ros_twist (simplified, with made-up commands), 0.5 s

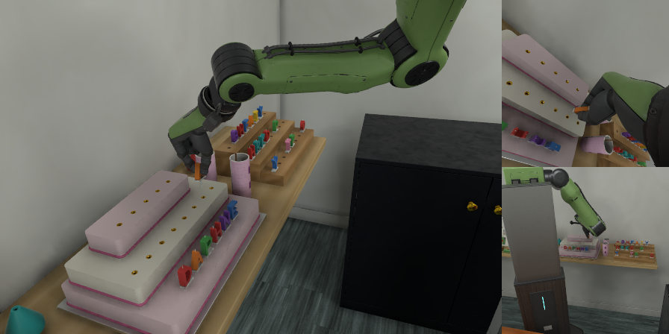R 389 -386 151, -8 -17 -98, 87 -49 2, 0, tips 15 35 125, 16 55 126, 7 44 65, -10 42 58. Base. Camera 308 224 478, -3 -88 -48, -100 6 -4

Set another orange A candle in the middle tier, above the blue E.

twist: {linear: {x: 0.002, y: -0.002, z: -0.059}, angular: {x: 0.02, y: 0.00, z: 0.08}}
gripper: {position: 0.000}
thumb: {thumb_x: 0.000, thumb_y: 0.000, thumb_z: 0.000}
index: {index_x: 0.000, index_y: 0.000, index_z: 0.000}
middle: {middle_x: 0.000, middle_y: 0.000, middle_z: 0.000}
ring: {ring_x: 0.000, ring_y: 0.000, ring_z: 0.000}
cmd_vel: {linear: {x: 0.000, y: 0.000}, angular: {z: 0.000}}
